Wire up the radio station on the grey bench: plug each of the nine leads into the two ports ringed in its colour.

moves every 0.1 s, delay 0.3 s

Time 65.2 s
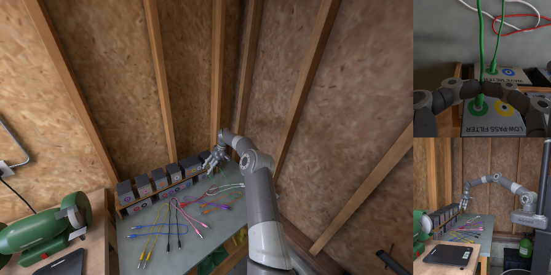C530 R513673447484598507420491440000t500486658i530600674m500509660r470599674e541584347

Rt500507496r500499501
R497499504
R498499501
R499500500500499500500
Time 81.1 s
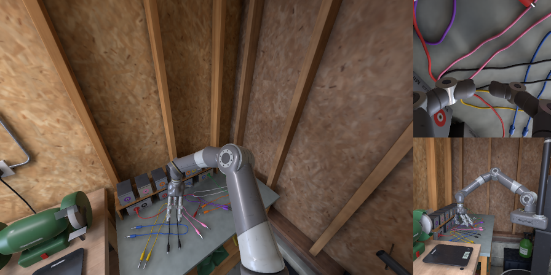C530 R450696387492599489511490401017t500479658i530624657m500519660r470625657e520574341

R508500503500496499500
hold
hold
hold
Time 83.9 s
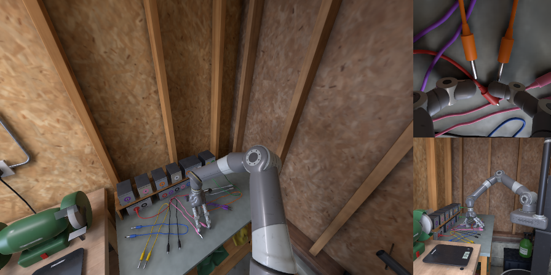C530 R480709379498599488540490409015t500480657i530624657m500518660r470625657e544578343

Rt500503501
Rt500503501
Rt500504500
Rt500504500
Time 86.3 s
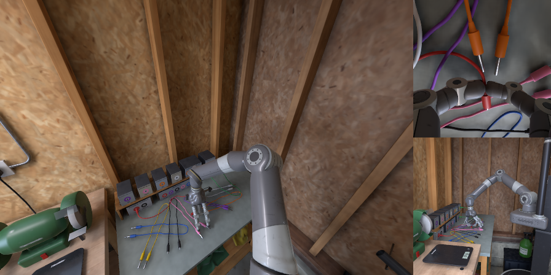C530 R479706379498599487539489409000t500492658i530610668m500514660r470610667e544576342

R481484489500518499500i500502499r500502499
R481484489500519499500i500503498r500503498
R480484489500518498500i500503498r500503498
R481485489500518498500i500502498r500503498
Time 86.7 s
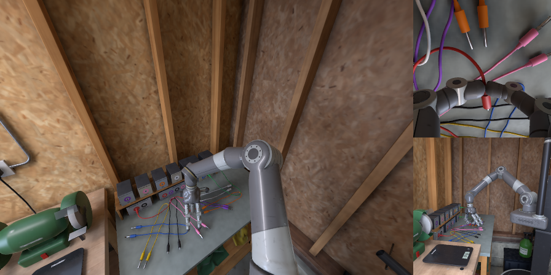C530 R472696375497599488515489402000t500491658i530610668m500514660r470611668e540569338

R483487490500516499500i500502498r500502498e491490493
R486488492500513499500r500502498e494493494
R492493496500508500500i500502499
hold
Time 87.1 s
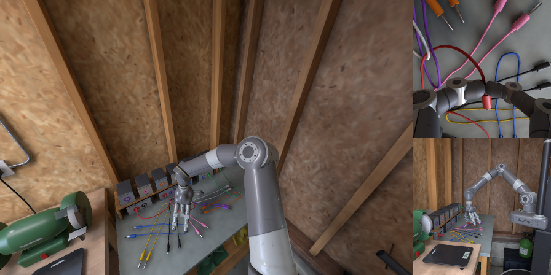C530 R463689370497599490486490402000t500491658i530613666m500514660r470614666e534563334

hold
Ri500499501r500499501
Ri500498502r500497502
Rr500496503
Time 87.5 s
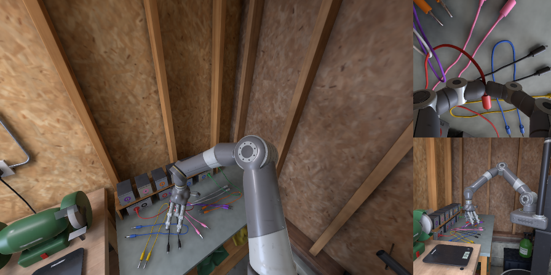C530 R460687368496599490476490403000t500491658i530616664m500514660r470615664e532561332

Ri500499501
Ri500502498
Ri500502498r500498501
hold
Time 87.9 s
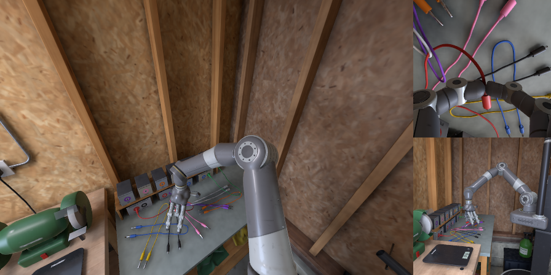C530 R460687368496599490477490403000t500491658i530615665m500514660r470613666e532561332

hold
R494496497501506500500
R484490492501515501500
R475495498501523502500
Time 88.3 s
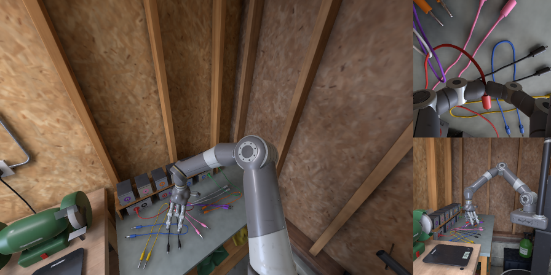C530 R460687368496599490477490403000t500491658i530612667m500514660r470610668e532561332

R470508514502528503500r500501500
R470519526502530503500i500506495r500502499
R472523530502530502500r500503499
R475523530503530502500i500507495r500503498
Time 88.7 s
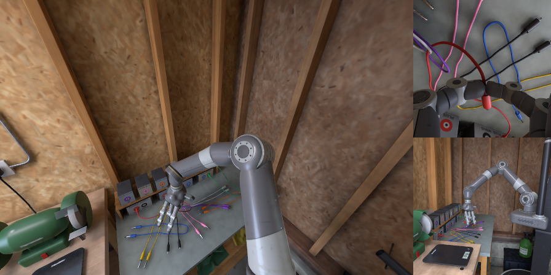C530 R454684367493599493457491410000t500491658i530612668m500514660r470610668e529559331

R477523530504529502500
R482519527504521502500i500507495r500504496
R486512521503511501500
R493506513r500509493
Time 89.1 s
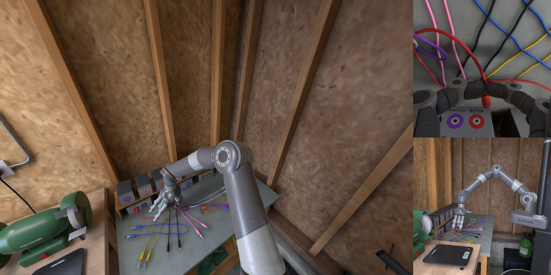C530 R440695381488599502418491444000t500491658i530614666m500514660r470614666e516567336

R498502505
hold
Ri500499500r500504497
Ri500498501r500502498
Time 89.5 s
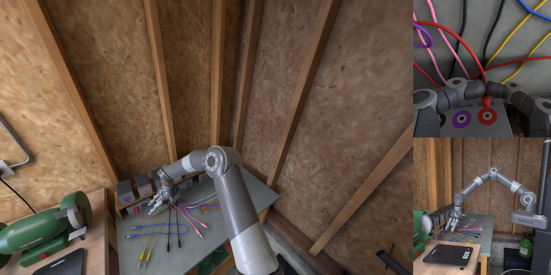C530 R435700389488599506410492457000t500492658i530619662m500514660r470614666e508573338

R498500503502501501500i500496503r500501499
R495499506505501503500i500492505r500499500
R494500507505500503500i500492505r500496503
R495501506504500502500i500493505r500494504
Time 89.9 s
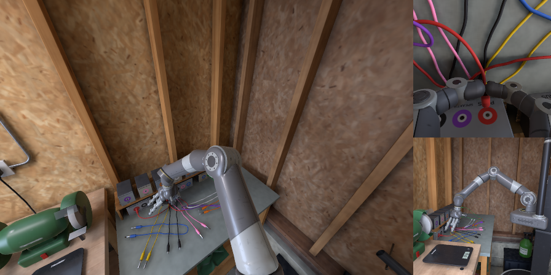C530 R434700389488599507410492457000t500492658i530617663m500514660r470617664e508573338

R496502506502500502500i500494504r500492505
R497502505i500495504r500494504
R498502505501499500500r500493504
R498501505502499500500i500499501
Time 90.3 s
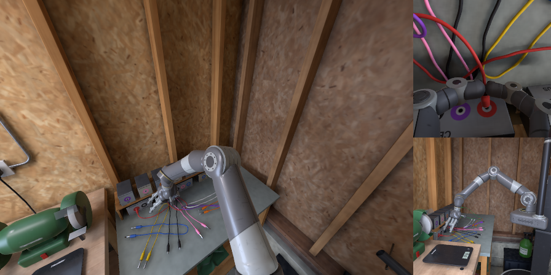C530 R432700392484598514410491457000t500492658i530609668m500514660r470613666e507573338

R498501503502499500500i500500499m500496498r500495503
R499499503501498500500t500504498i500501499m500495497r500496503
R499499503501498501500i500499500m500494497r500496502
R499499503502497501500r500497502
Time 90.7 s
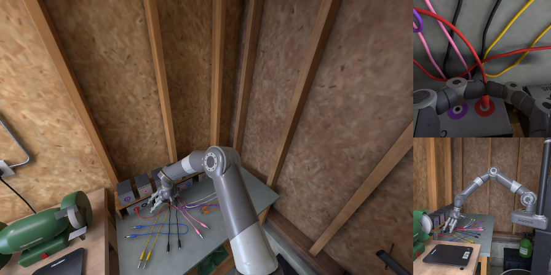C530 R431701393482597515412491454000t500492658i530605671m500514660r470609669e508574338

Rt500505497i500497502m500493496r500496502
R499498502501499500500i500496502m500492496r500497502
Ri500495503m500491495r500495502
Rt500506496i500494503r500495503
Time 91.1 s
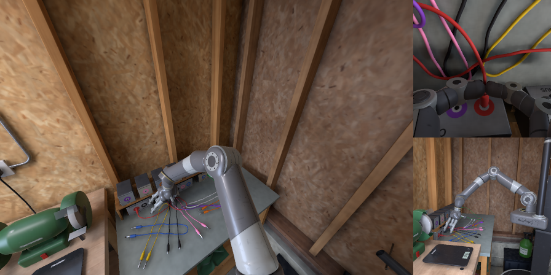C530 R431701394481597516414491450000t500492658i530605671m500514660r470604671e508573339

Ri500495503r500495503
R497499504500499500500
R496499506500497500500i500497501r500496501
R495498509500495500500
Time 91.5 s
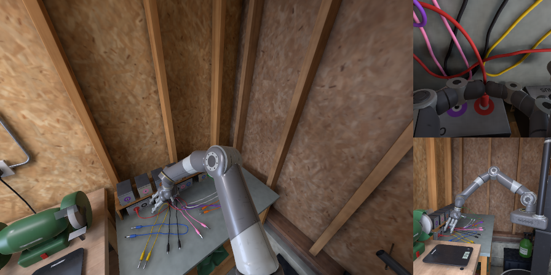C530 R431701394481597516414491449000t500492657i530599674m500514660r470599674e508573338

R494498510500495500500
R493498511500495501500
R493497512500495501500
R493496511
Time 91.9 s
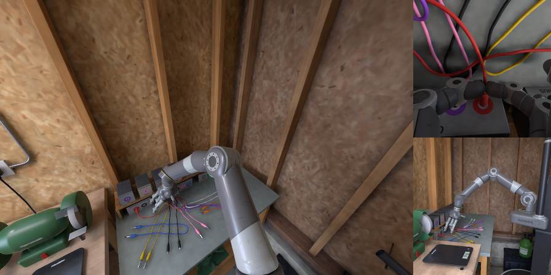C530 R430701395481597514417491445000t500492657i530595676m500514659r470595676e509575340

R494497509501499500500
R495498507
R497498504
R499499502
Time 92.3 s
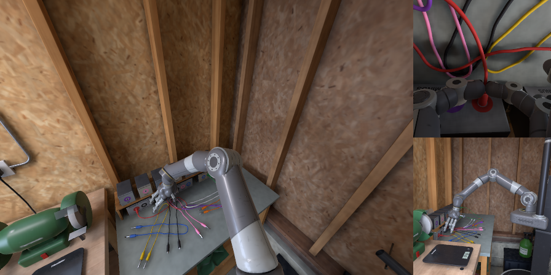C530 R429701396480597512420491441000t500491658i530595676m500514659r470595676e510577342

R499499500
R500499500
hold
hold
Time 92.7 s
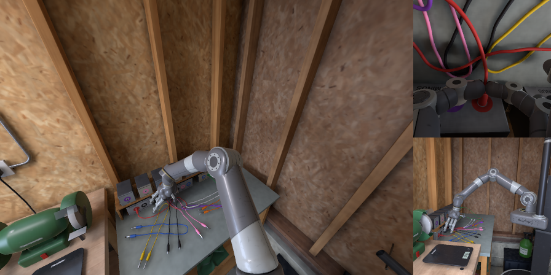C530 R430701396480597513420491441000t500491658i530595676m500514659r470595676e510577341

Rt500506496
Rt500501498i500508496m500494497r500509496
Rt500493499i500517491m500500499r500522488
Rt500488501i500525484m500504501r500522487
Rt500488501i500517489m500505501r500516489
Rt500490501i500514489m500505501r500513490
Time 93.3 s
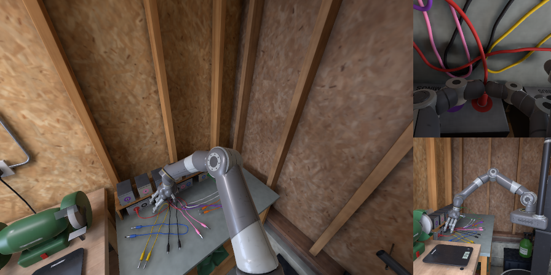C530 R430701396480597513420491440000t500491658i530599674m500514659r470599674e510576341

Rt500496500i500508494
Rm500501500
R501498498t500501500r500501499
R505491491
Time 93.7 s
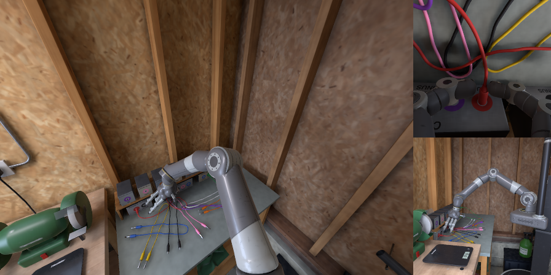C530 R430701396479597513420491440016t500479658i530621660m500518660r470622659e510576341

R510485484500503500500
R513486479499514500500
R514492477499524499500
R513497476499529498500
